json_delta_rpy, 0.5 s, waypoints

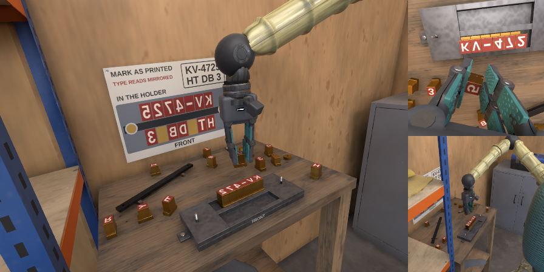R 606 -14 105, 0 0 -100, 34 94 0, 23. Base. Camera 210 240 316, 88 -36 -32, -41 -91 -11

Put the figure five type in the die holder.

{"arm": {"position": {"x": -36.5, "y": 93.0, "z": 5.9}, "rotation": {"roll": -0.3, "pitch": 0.0, "yaw": -51.4}, "grip": 0.00}, "base": {"forward": 0.1, "left": 0.0, "turn_left": 0.0}}
